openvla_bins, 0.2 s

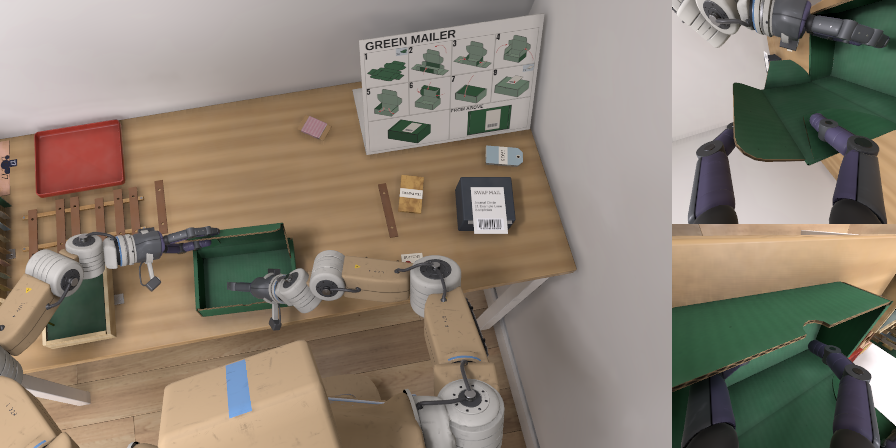R -196 139 1442, -55 4 83, -83 -5 -55, 56, tips 0 -36 146, 0 37 147. L -260 28 1302, 89 -14 43, -37 30 88, 59, tips 0 39 146, 0 -37 147. Base. Camera 1438, 0 -35 -94

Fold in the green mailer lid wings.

128 128 128 128 128 128 155 128 128 128 128 128 128 129 134 132 152 126 142 111 128 127 127 128 128 128 128 128 128
